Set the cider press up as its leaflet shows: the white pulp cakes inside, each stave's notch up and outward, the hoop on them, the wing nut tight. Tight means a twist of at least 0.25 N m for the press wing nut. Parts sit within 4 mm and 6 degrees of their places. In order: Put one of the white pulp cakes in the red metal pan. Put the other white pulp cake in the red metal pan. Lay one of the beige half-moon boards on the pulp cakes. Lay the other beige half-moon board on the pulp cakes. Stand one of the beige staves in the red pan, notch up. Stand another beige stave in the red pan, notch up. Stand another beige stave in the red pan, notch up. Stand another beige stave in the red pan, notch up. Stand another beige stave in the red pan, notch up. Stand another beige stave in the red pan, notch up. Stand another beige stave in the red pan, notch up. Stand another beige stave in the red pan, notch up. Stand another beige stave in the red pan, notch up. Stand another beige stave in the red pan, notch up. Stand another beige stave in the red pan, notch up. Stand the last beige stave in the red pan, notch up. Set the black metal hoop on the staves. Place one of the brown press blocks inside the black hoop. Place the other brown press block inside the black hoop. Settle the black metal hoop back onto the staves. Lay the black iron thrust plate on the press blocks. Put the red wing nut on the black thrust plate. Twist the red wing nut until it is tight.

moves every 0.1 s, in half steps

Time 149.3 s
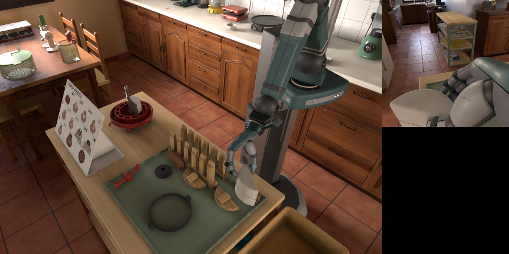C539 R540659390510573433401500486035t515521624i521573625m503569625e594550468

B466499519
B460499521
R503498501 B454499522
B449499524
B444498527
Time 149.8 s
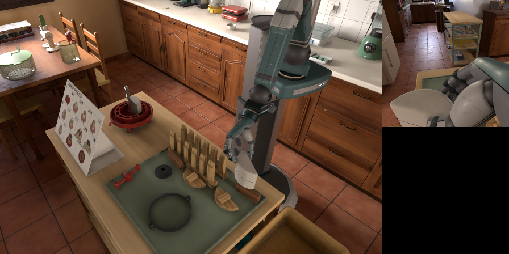C539 R541659406515573433402500478035t515521624i521573625m503569625e589550487

B440498529
B436498529
B433498530
B431498531
B429498532
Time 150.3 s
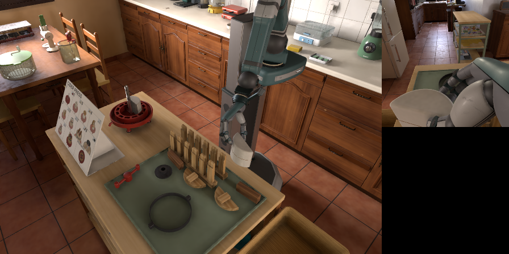C539 R540659430523573436406500467035t515521624i521573625m503569625e578550516

B428498533
B429497533
B429497533
B430498531
B432498529
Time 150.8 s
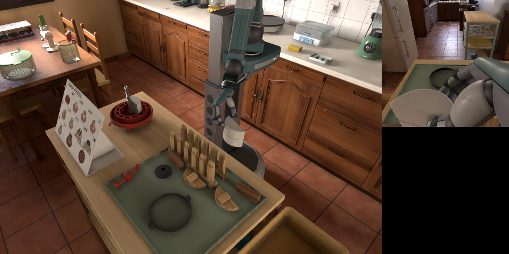C539 R535659456531573439411500455035t515521624i521573625m503569625e563550546

B435498530
B438498529
B443498526
B447498523
B452499521
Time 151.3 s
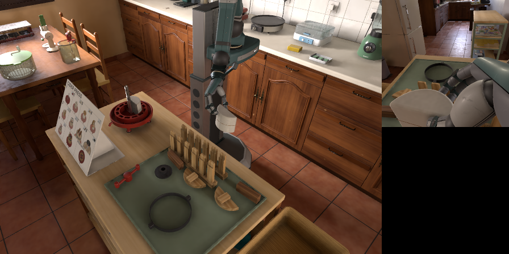C539 R529659477537573443416500446035t515521624i521573625m503569625e547550570

B458499518
R500498498 B464499516
B470499514
B476499510
B483499506
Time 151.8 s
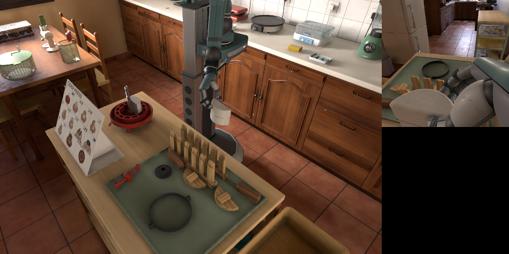C539 R524659487540573445419500441035t515521624i521573625m503569625e536550582

R502500500 B491500503
B497500501
Rt505528491i498481495m501490497 B495500501
B489500500
B482500498
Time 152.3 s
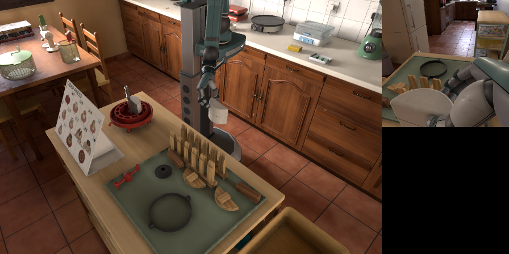C539 R521659490540573445419500441035t516521624i520573625m504569625e533550585

B475500496
B469500494
B463500492
B457500492
B452500492
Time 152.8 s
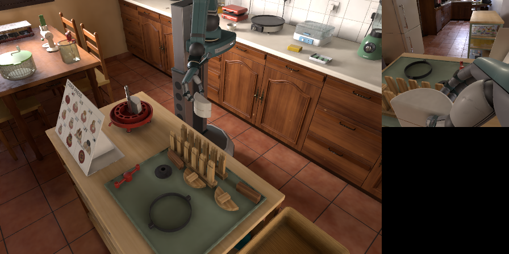C539 R503659503539573444418500443035t517521624i519573625m504569625e518550597

Rt502527492 B447500491
B443500490
B438501489
B435501489
B433501490
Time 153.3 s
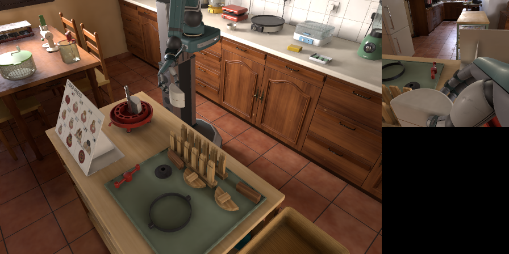C539 R473659527537573443416500446035t516521624i519573625m504569625e492550619

B430501490
B429501490
B428501490
B428501490
Rt501527492i501481495 B428501490
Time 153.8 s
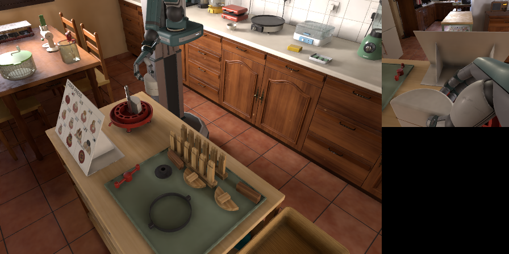C539 R439659555535573441414500449035t516521624i520573625m504569625e462550646

B429501490
B431501490
B433500491
B437500492
B440500490
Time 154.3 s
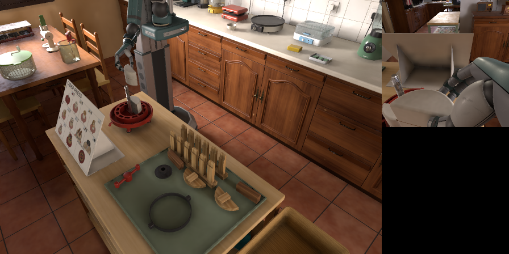C539 R409659583533573440412500452035t514522624i521573625m504570625e435550674

B444501490
B448500491
B453500494
B459500494
Rt505527492 B465500494
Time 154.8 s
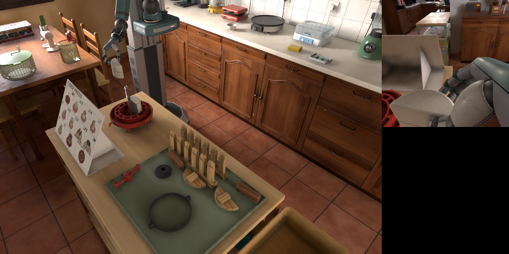C539 R387659604531573439411500455035t514522624i521573625m504570625e415550695

B471500496
B477500496
B484500497
B490500499
B496500498
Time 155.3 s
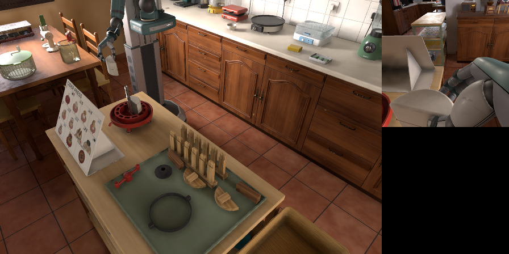C539 R379659612530573439410500456035t515521624i521573625m504570625e407550704

B500500488
B501500471
R498498500 B500500454
B500500444
B500500441
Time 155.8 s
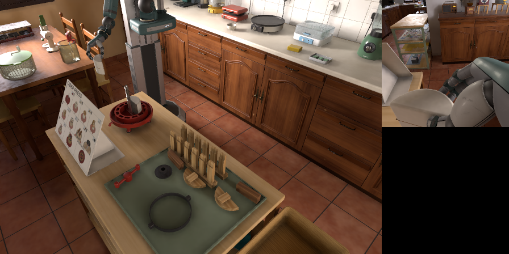C539 R357659619520573435405500470035t515521624i521573625m504570625e399550705

B500500446
B500500457
B500500474
hold
R504498500
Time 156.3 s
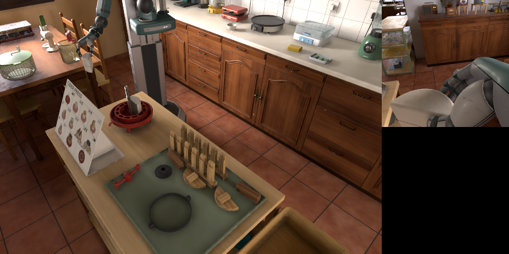C539 R342659626513573433402500481035t515521624i521573625m504570625e392550708

hold
R500498500
hold
hold
R505500484500498500500
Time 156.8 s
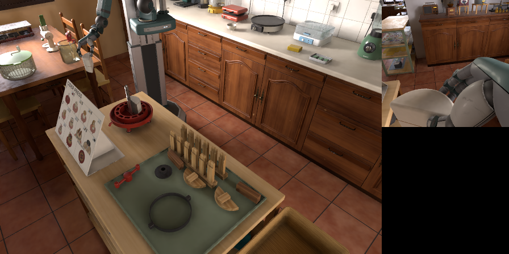C539 R343659625514573433402500480035t515521624i521573625m504570625e392550708

R511504465500494500500
R519510436497490499500
R530514413497488499500
R539514400497486499500
R547516393497484499500
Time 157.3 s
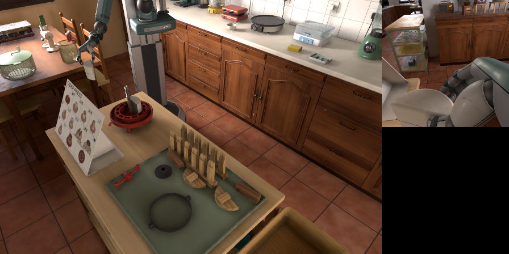C539 R350663604521572434405501470035t515521624i521573625m504570625e392556698

R554516390497484499500
R559516390497484499500
R564516391497484499500
R571516392497484499500
R576514394496484497500
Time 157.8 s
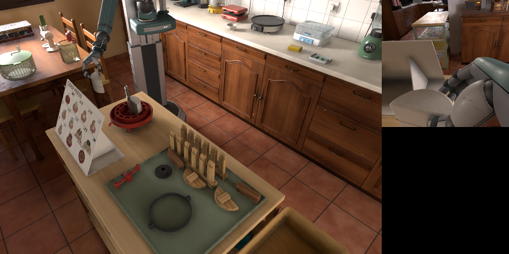C539 R368668574532571438411501455035t515521624i521573625m504570625e397569683

R582514396496484497500
R588516399497484499500
R592516402497484499500
R595516405496484497500
R593518413496486497500
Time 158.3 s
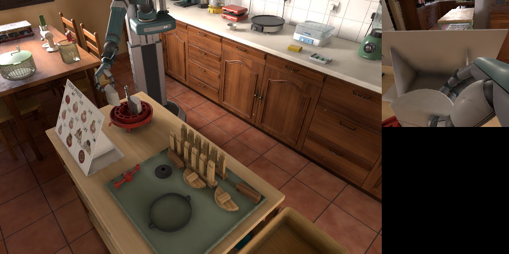C539 R392673547542570442418502443035t515521624i521573625m504570625e405587670

R578524432497488499500
R555526454497492499500t505527492i499480495
R531522478
R512516492
R504508498
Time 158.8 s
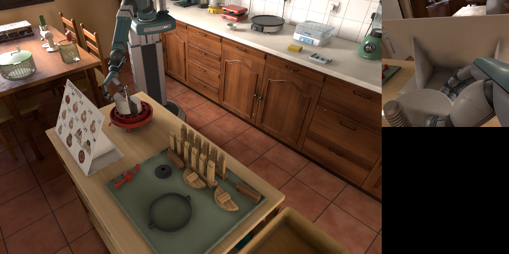C539 R403680538546569444421502438035t516521624i521573625m504569625e410602664

hold
hold
R501498502500500500500
hold
R507502505498498501500
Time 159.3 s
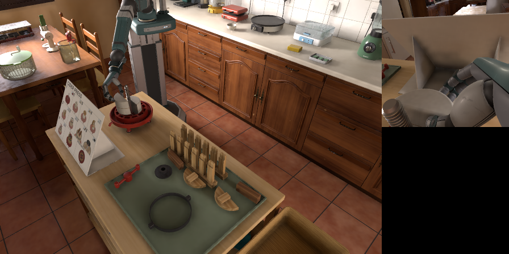C539 R403680538546569444421502438035t516521624i521573625m504569625e410602664

R512504510
R514506511497498499500
R513506512496498500500
R509504509498498501500
hold
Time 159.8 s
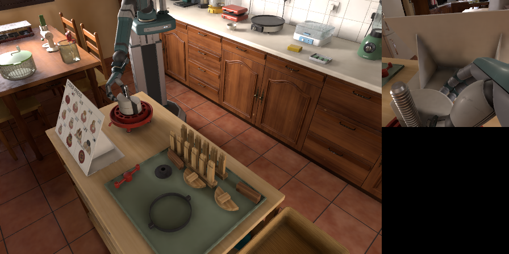C539 R406681541546568443422500437035t516521624i521573625m504569625e411600664

hold
hold
R500500500t502527492
R500504500
R501508502
R501508502
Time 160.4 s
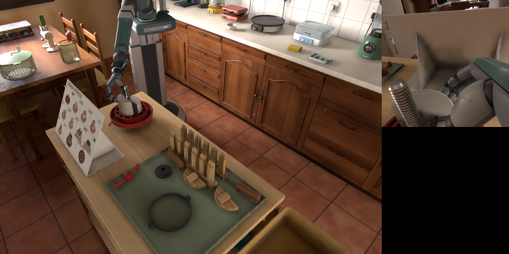C539 R406683541546569444422500437035t515521624i521573625m504570625e411601664

R503508501
R503508501
R500510500
R500508500
R500508500
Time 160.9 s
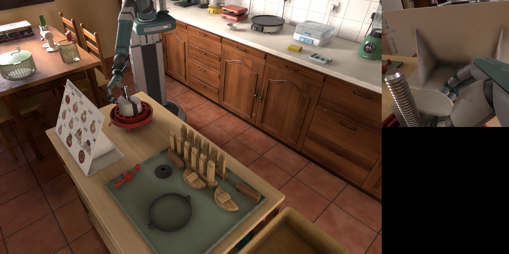C539 R406686541546569444422500437035t515521624i521573625m504570625e411603664

R500508500
R500510500
R500510500
R501508502
R501508502
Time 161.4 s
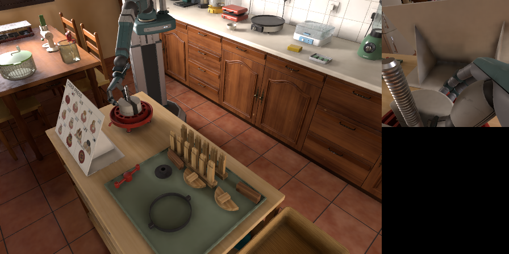C539 R406689541546569444422500437035t515521624i521573625m504570625e411606663

R502508499
R502508499
R500504500
R501504502
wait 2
R500498500
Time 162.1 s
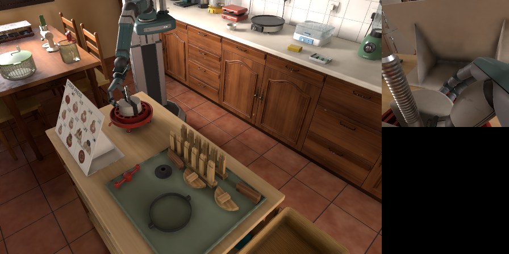C539 R406690541546568443422500437035t515521624i521573625m504570625e411608663

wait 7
Rt502519496i499486497m501492498
Rt501506499i500496499m500498499
Rt500499500i500501500m500501500
Rt500497500i500504500m500504500
Rt500495500i500505500m500507500
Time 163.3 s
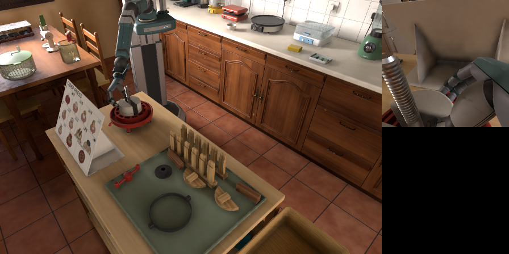C539 R406690541546569444422500437040t515519624i521575625m504571626e411607663

R500500500t500495500i500506500m500508500
Ri500501500m500505500
Rm500501500
R499498503t501499500
R495486507
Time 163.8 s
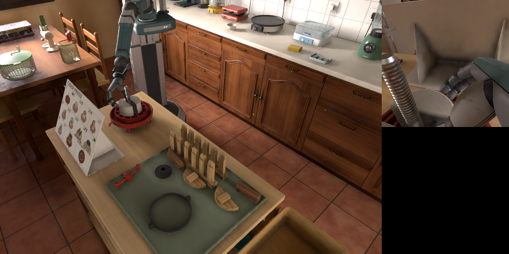C539 R406690541546569444422500437048t515515624i521578625m504578626e411607663

R490472512500502500500
R489464514t500501500
R490466512
R496480506
R501494502500500500500
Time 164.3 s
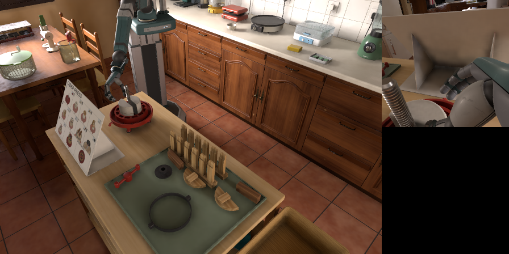C539 R404682543545568443422500438048t515515624i521578625m504578626e411598665

hold
R500500500
hold
Rt500497501i500504501m500494497
Rt500488501i498514501m500481486
Rt500480500i496519500m501470469
Rt500479498i495518498m502476460
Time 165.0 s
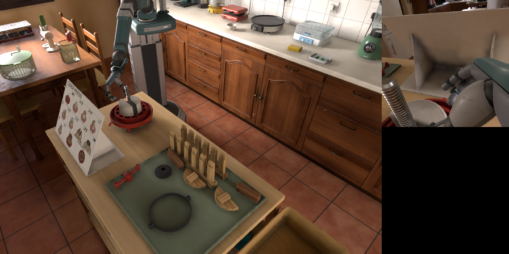C539 R404682543545569443422500438055t515504625i519591627m504557610e411598665

Rt500483497i497514497m502486469
hold
Rt500496499m500498493
Rm500500494
hold
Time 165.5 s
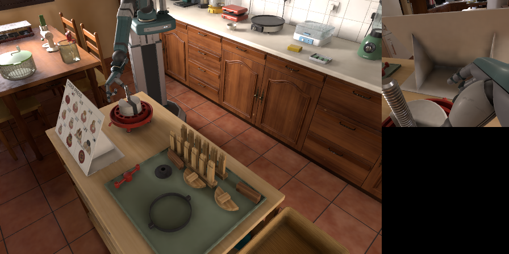C539 R404682543545569443422500438071t515488623i516605624m506543577e411598665

hold
R507486505508494507500t500515502i499485502
R515468512516486514500t500518502i499482502
R526442520525474528500t500516501i500485501
R535424529533460539500t500511500i500489500
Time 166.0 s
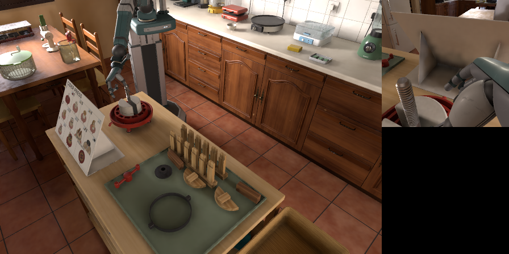C539 R407676546542579456429499430047t515504625i515588626m506544574e412591667

R540414536537448546500t500512500i500490500
R546416537535436552500t500513500i500489500
R547432539528428555500t500503500i500498500
R545452540520422557500t501511498i501490498m500500498
R545474540511420557500t500502500i500496500m500500501
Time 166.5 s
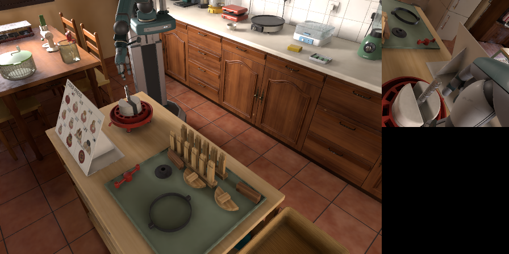C539 R417658558509600496483498401028t515517624i515576625m506544574e418577673

R544494543501420555500t500503500m500500501
R543510545492422555500t500505500i500494500m500499500
R540522552483426556500t501515497i502484496m500500497
R540542556474430556500t500499500i500501500m500501500
R539562559465436556500i499507501m500500501
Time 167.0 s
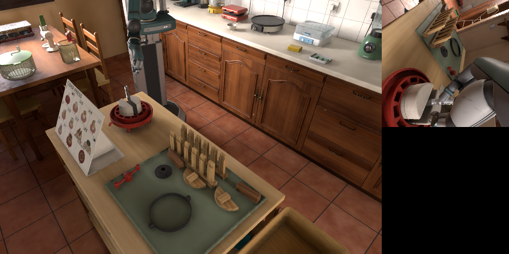C539 R426661571463589474553498415010t516529623i517564624m506543572e424566681

R537574560459446552500m500500502
R532572555458456546500
R523556542468470534500
R516538528477482521500
R506518512487492509500
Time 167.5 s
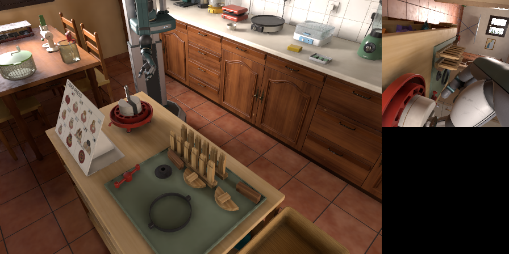C539 R433676582451558434580500440023t515520624i515573625m506543574e429568679

R502506504
hold
hold
B500500501
B500500511
B500500528
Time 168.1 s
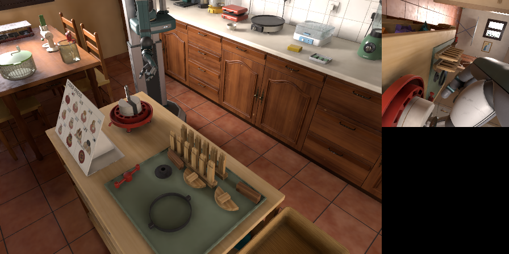C539 R435677583452556432581500442023t515520624i515573625m506543574e430569679

R503498501 B500500545
B500500555
R501500502 B500500559
B500500556
B500500544
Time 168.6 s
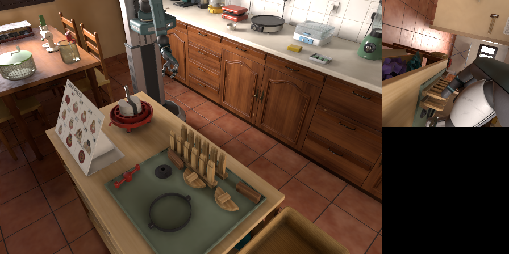C539 R470677590466556424591500459023t515520624i515573625m506543574e446569683

B500500527
R498500499 B501500510
R497500497 B507500505
B516500509
B525500516
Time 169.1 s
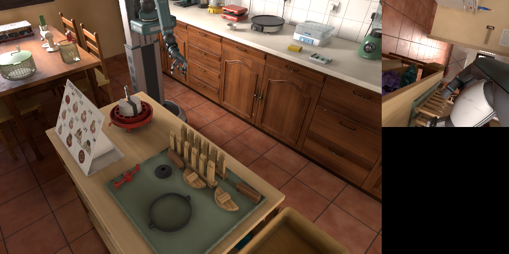C539 R482677591471556422594499465023t515520624i515573625m506543574e452569683

B533501522
R502500500 B541501529
B548501532
R502502500 B555502537
B560502541
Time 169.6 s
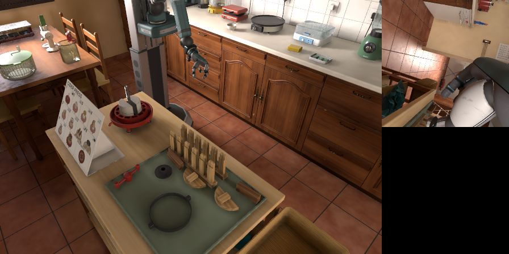C539 R517677583480556419597499476023t515520624i515573625m506543574e477569670

B564503543
B567503545
B569503545
B569503545
B568503545
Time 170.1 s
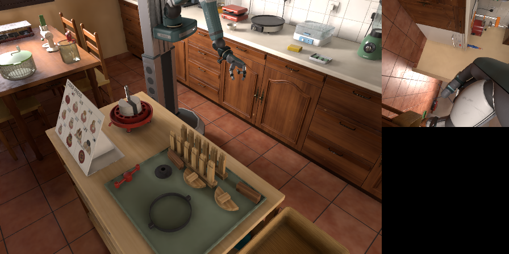C539 R572677576494556417600500493023t515520624i515573625m506543574e517569656

B565503543
B562502541
B557502538
B552502535
B545502530
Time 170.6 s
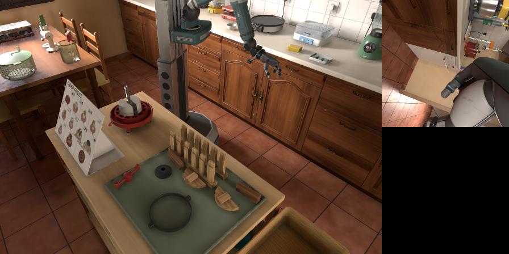C539 R621677579507556417600500508023t515520624i515573625m506543574e555569649

B537501524
B529501518
R498498501500500500500 B520501513
R498498499 B511501507
B505501501
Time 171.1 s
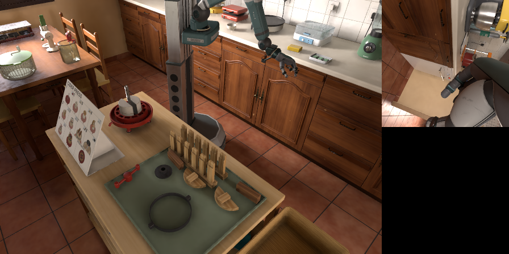C539 R642677582512556418599500514023t515520624i515573625m506543574e571569648

B505501496
B510500489
B517500481
B523500473
R499502498 B529500466
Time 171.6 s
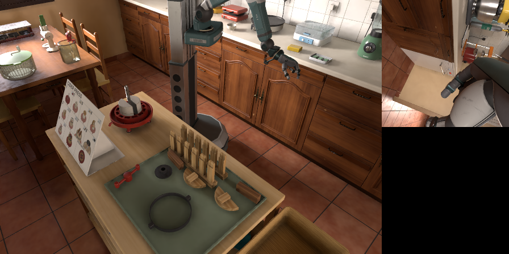C539 R643677573508556417600500510023t515520624i515573625m506543574e576569642

B535499459
B541499453
B546498448
B550497442
R498500498 B555497437
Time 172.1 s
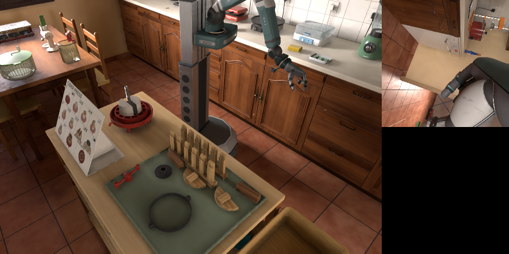C539 R639677541494556417600500492023t515520624i515573625m506543574e586569620

B559496435
B562496431
B565495428
R498500498500500500500 B567495426
B570494424
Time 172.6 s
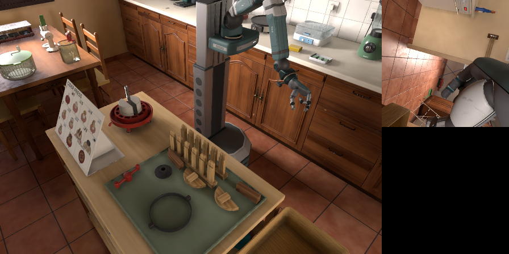C539 R624677495472556422594500466023t515520624i515573625m506543574e593569586

B572494423
B573494423
B572494424
B572494424
B572494425
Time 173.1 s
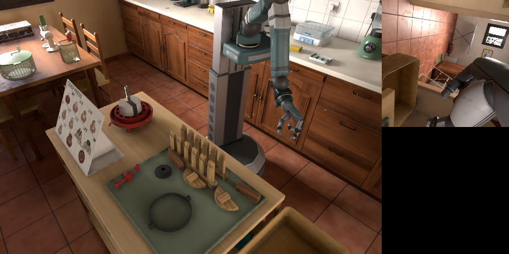C539 R593677449450556434580500440023t515520624i515573625m506543574e591569545

B571494426
B569495428
B566495432
B564495433
B561495436
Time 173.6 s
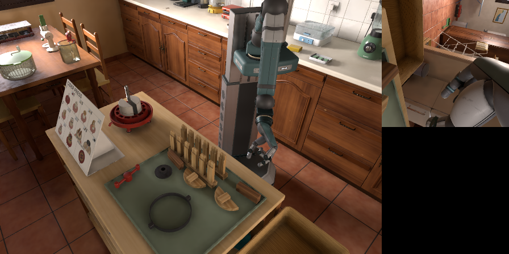C539 R553677416433556450560500420023t515520624i515573625m506543574e578569509

B557496441
B553496446
R500498503 B548497450
B543497456
R502498501 B538497461
